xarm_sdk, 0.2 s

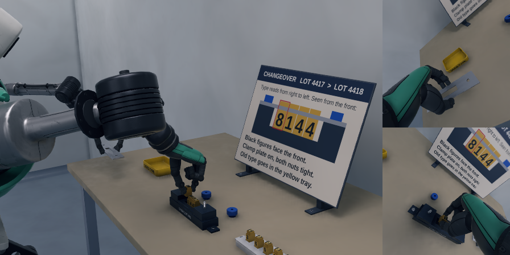R 496 -127 66, 1 1 -100, 100 1 1, 2, tips 15 35 124, 15 61 125, 7 44 68, -10 40 60, -21 40 54. L 419 235 86, 0 0 -100, -100 -1 0, 30, tips 15 -23 124, 24 -69 125, 6 -69 125, -10 -43 56, -22 -41 51. Base. Camera 11 -1055 511, 46 85 -27, 87 -48 -4
right.set_servo_cartesian([495.8, -127.1, 66.2, 179.7, -0.3, 90.3])
right.set_gripper_position(20)
right.move_thumb(15.1, 34.9, 124.3)
right.move_index(15.4, 60.6, 125.5)
right.move_middle(6.6, 43.7, 67.7)
right.move_ring(-9.8, 40.0, 59.9)
right.move_little(-21.2, 40.4, 54.1)
left.set_servo_cartesian([419.4, 234.9, 85.7, 179.9, -0.2, -89.5])
left.set_gripper_position(270)
left.move_thumb(14.7, -23.5, 124.1)
left.move_index(23.6, -68.6, 125.5)
left.move_middle(5.9, -69.2, 125.0)
left.move_ring(-10.2, -42.9, 56.1)
left.move_little(-21.9, -41.3, 51.1)
base.move(0.0, 0.0, 0.0)

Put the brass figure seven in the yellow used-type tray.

right.set_servo_cartesian([499.8, -111.0, 95.0, 179.7, -0.3, 94.4])
right.set_gripper_position(0)
right.move_thumb(16.1, 49.0, 119.3)
right.move_index(17.7, 47.3, 121.1)
right.move_middle(6.5, 43.7, 66.0)
right.move_ring(-9.9, 40.5, 58.1)
right.move_little(-21.0, 40.4, 53.1)
left.set_servo_cartesian([419.3, 234.9, 86.0, 179.9, -0.2, -89.5])
left.set_gripper_position(141)
left.move_thumb(17.2, -46.4, 117.3)
left.move_index(22.0, -54.9, 121.6)
left.move_middle(5.5, -59.1, 121.6)
left.move_ring(-10.6, -42.4, 55.7)
left.move_little(-21.2, -40.5, 51.7)
